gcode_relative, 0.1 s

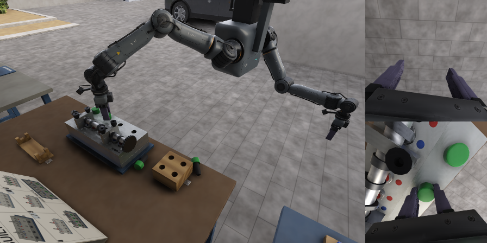R -236 -782 974, 0 0 -100, -80 60 0, 34. L 614 184 747, 0 0 -100, 0 100 0, 94. Base. Camera 539 -1103 1526, -53 59 -61, 74 67 1

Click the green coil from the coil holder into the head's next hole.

T1 G91 G1 X0.0 Y0.0 Z0.0 A0.0 B0.0 C0.0 S45.1
